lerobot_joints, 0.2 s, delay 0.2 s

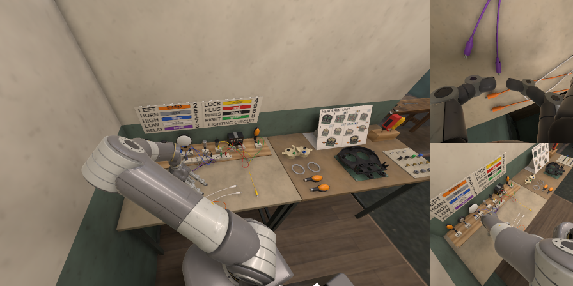R joints -49 54 -45 111 -115 -52 -61, 525 89 56, -9 -6 -99, -67 -73 10, 16, tips 0 -21 158, 30 124 157, 0 18 160, -30 123 158. Torso joints 867. Base. Camera 14 124 889, 64 -29 -71, -41 -91 0
{"j1.pos": -48.7, "j2.pos": 53.9, "j3.pos": -45.3, "j4.pos": 111.2, "j5.pos": -115.2, "j6.pos": -52.3, "j7.pos": -61.1, "grip.pos": 10, "thumb_x.pos": 0.0, "thumb_y.pos": -20.9, "thumb_z.pos": 157.6, "index_x.pos": 30.3, "index_y.pos": 124.0, "index_z.pos": 157.3, "middle_x.pos": 0.0, "middle_y.pos": 18.2, "middle_z.pos": 160.4, "ring_x.pos": -30.3, "ring_y.pos": 123.5, "ring_z.pos": 158.1, "t1.pos": 867.5, "forward.pos": 0.0, "left.pos": 0.0, "turn_left.pos": 0.0}

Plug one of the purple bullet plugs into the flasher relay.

{"j1.pos": -39.9, "j2.pos": 56.2, "j3.pos": -44.1, "j4.pos": 103.7, "j5.pos": -109.5, "j6.pos": -68.8, "j7.pos": -27.1, "grip.pos": 10, "thumb_x.pos": 0.0, "thumb_y.pos": -20.1, "thumb_z.pos": 157.6, "index_x.pos": 30.3, "index_y.pos": 124.5, "index_z.pos": 157.6, "middle_x.pos": 0.0, "middle_y.pos": 18.3, "middle_z.pos": 160.4, "ring_x.pos": -30.3, "ring_y.pos": 124.7, "ring_z.pos": 156.7, "t1.pos": 867.4, "forward.pos": 0.0, "left.pos": 0.0, "turn_left.pos": 0.0}
